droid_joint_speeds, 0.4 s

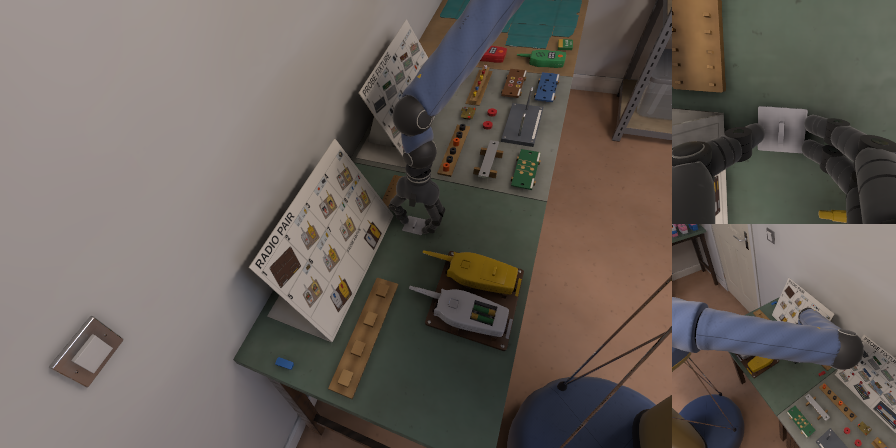R joints 75 54 -113 103 -56 -18 -34, 638 -374 24, 4 0 -100, -98 18 -4, 42, tips 0 -33 177, 15 32 178, -15 32 178. Torso joints 895. Base. Camera 541 371 979, 26 -57 -78, -96 -24 -15

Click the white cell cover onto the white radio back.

[0.00, 0.00, 0.00, 0.00, 0.00, 0.00, 0.00, 0.87, 0.000, 0.010, 0.000, 0.000, -0.009, 0.000, 0.000, -0.010, 0.000, 0.000, 0.000, 0.000, 0.000]
